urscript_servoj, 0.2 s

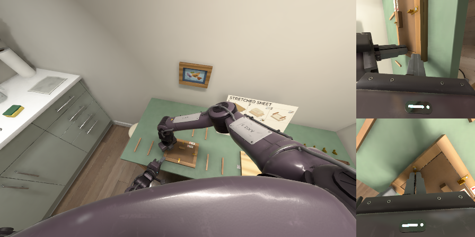R joints 63 2 -115 60 -55 -11 -57, 426 2 36, 0 0 -100, 46 -89 0, 2. L joints -18 25 -39 85 2 5 99, 364 45 34, 68 -55 -49, -38 31 -87, 0. Torso joints 925. Base. Camera 124 -12 825, 56 -10 -82, -17 -99 0
servoj([1.1040, 0.0276, -2.0064, 1.0442, -0.9634, -0.1928, -0.9908]) # right
rq_move(250) # right
servoj([-0.3132, 0.4324, -0.6831, 1.4830, 0.0348, 0.0819, 1.7239]) # left
rq_move(255) # left
set_torso([0.925])
set_base([0.000, 0.000, 0.0000])

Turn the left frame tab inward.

servoj([1.1604, 0.0013, -2.1134, 1.0528, -0.9146, -0.1100, -1.3026]) # right
rq_move(254) # right
servoj([-0.3100, 0.4306, -0.6832, 1.4793, 0.0331, 0.0780, 1.7247]) # left
rq_move(254) # left
set_base([0.000, 0.000, -0.0001])
